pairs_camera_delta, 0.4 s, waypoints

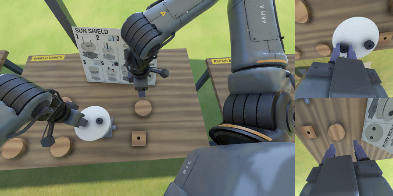R -25 -45 561, 0 39 92, -6 -92 39, 60. L -275 98 513, 0 39 92, 95 27 -12, 26. Camera 682, 0 -39 -92

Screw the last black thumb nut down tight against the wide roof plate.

R: position x=+0 y=+0 z=+0 | L: position x=-1 y=+0 z=+0 rotation rx=+0.0 ry=+20.1 rz=+47.6 grip=-26
